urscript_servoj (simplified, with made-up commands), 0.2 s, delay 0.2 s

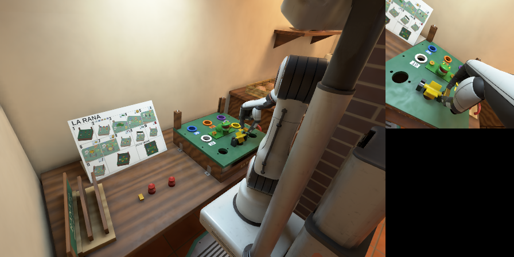R joints 65 -15 130 24 66 -103, 339 -273 190, 1 4 -100, 100 -2 1, 12, tips 22 42 176, 23 87 178, 9 64 89, -14 61 80, -31 60 72. Torso joints 386. Base. Camera -142 527 705, 64 -56 -52, -63 -77 5
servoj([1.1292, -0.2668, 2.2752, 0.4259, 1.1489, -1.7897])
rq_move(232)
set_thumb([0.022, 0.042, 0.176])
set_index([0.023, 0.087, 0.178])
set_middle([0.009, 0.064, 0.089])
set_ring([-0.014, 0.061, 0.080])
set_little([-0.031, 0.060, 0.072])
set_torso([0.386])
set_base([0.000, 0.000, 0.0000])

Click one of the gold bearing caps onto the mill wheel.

servoj([1.1243, -0.2671, 2.2903, 0.4378, 1.1182, -1.7833])
rq_move(255)
set_thumb([0.024, 0.065, 0.169])
set_index([0.026, 0.065, 0.171])
set_ring([-0.015, 0.060, 0.080])
set_base([0.000, 0.000, 0.0002])
